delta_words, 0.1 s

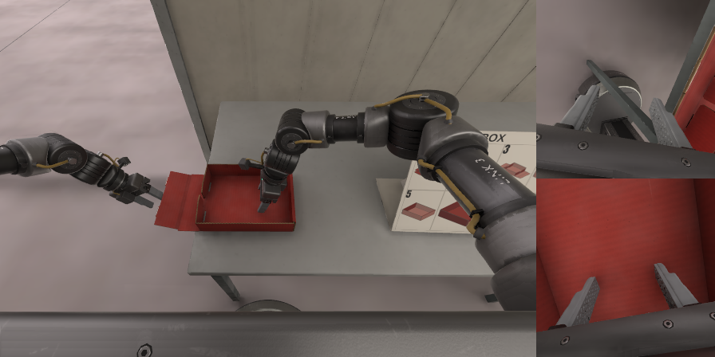R -20 631 369, -26 96 0, 0 0 100, 73. L -361 654 369, 50 86 0, 86 -50 -1, 66. Base. Head 0 55. Camera 1448, 0 82 58, 100 0 0

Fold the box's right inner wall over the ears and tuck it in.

R right 1 down 9 tipaway 0 L right 6 up 13 away 1 tipaway 0 B500500500
